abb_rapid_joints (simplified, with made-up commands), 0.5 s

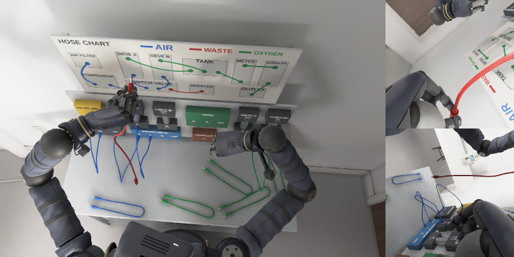R joints 86 55 -29 109 118 -101 -41, 407 -225 545, 42 7 -90, -17 99 0, 26, tips 15 19 124, 15 75 125, 6 44 74, -10 40 66, -22 39 59. L joints 105 29 -36 101 81 -63 -63, 483 35 800, 94 -34 0, 34 94 -1, 1, tips 17 -34 124, 16 -56 126, 6 -45 63, -10 -43 56, -22 -42 51. Torso joints 815. Base. Camera 69 -112 1442, 42 -2 -91, -5 -100 -1
T_ROB_R: MoveAbsJ [86.2,54.8,-28.7,109.0,117.8,-100.9,-40.7], v10, fine, tool0;
T_ROB_R: g_MoveTo 25.8;
T_ROB_R: Set_thumb [15.0,18.7,124.4];
T_ROB_R: Set_index [15.2,75.4,125.2];
T_ROB_R: Set_middle [6.5,43.7,74.0];
T_ROB_R: Set_ring [-9.7,40.0,65.7];
T_ROB_R: Set_little [-21.6,39.4,59.4];
T_ROB_L: MoveAbsJ [105.3,29.3,-35.8,100.7,81.5,-63.3,-63.1], v10, fine, tool0;
T_ROB_L: g_MoveTo 1.4;
T_ROB_L: Set_thumb [16.7,-34.0,124.0];
T_ROB_L: Set_index [16.0,-56.1,125.6];
T_ROB_L: Set_middle [6.3,-44.8,62.7];
T_ROB_L: Set_ring [-10.3,-42.8,55.8];
T_ROB_L: Set_little [-21.9,-41.8,50.8];
Set_torso [815.3];
Set_base [0.0,0.0,0.0];

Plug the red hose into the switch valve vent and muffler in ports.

T_ROB_R: Set_thumb [14.8,18.6,124.4];
T_ROB_R: Set_index [15.2,76.0,125.2];
T_ROB_R: Set_middle [6.5,43.7,74.2];
T_ROB_R: Set_ring [-9.7,40.0,65.5];
T_ROB_R: Set_little [-21.4,39.5,59.5];
T_ROB_L: g_MoveTo 0.0;
T_ROB_L: Set_thumb [20.4,-63.3,110.9];
T_ROB_L: Set_index [21.8,-26.6,110.4];
T_ROB_L: Set_middle [6.2,-44.8,62.6];
T_ROB_L: Set_ring [-10.5,-43.1,55.6];
T_ROB_L: Set_little [-21.5,-41.7,50.7];
